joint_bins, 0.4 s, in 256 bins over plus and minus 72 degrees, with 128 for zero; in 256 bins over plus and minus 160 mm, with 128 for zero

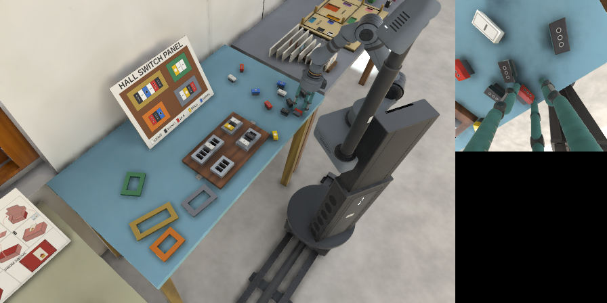R joints 67 -111 31 119 -148 -33 1, 329 129 969, -9 17 -98, 49 -85 -19, 51. Torso joints 841. Base. Camera -592 906 2219, 53 -22 -82, -36 -93 1

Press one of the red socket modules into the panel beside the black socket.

125 129 121 130 126 125 141 79 128 128 128 128
